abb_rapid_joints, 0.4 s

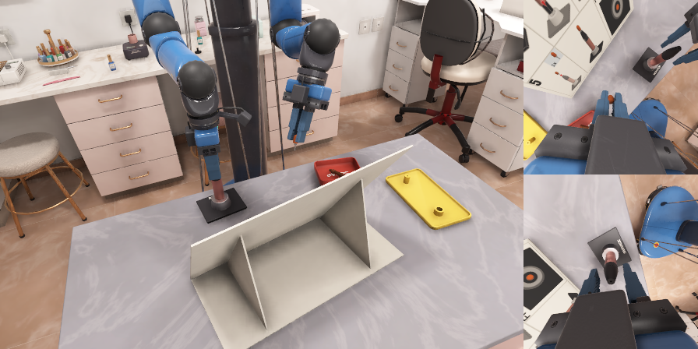R joints -34 28 65 0 -94 106, 514 80 127, 0 0 -100, -95 -32 0, 44. L joints 21 -8 119 21 -91 -44, 451 274 184, 42 -22 -88, -46 -89 0, 11. Torso joints 803. Base. Camera 1146 339 630, -76 -17 -62, -16 98 -7
T_ROB_R: MoveAbsJ [-34.4,28.5,65.5,-0.2,-93.9,105.9], vmax, fine, tool0;
T_ROB_R: g_MoveTo 44.3;
T_ROB_L: MoveAbsJ [21.1,-8.0,118.7,20.7,-90.8,-44.3], vmax, fine, tool0;
T_ROB_L: g_MoveTo 11.3;
Set_torso [803.0];
Set_base [0.0,0.0,0.0];

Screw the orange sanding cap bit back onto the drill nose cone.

T_ROB_R: MoveAbsJ [-33.8,27.3,74.3,-4.6,-100.8,84.2], vmax, fine, tool0;
T_ROB_L: MoveAbsJ [17.3,-8.2,119.7,18.8,-89.9,-39.4], vmax, fine, tool0;
T_ROB_L: g_MoveTo 0.3;
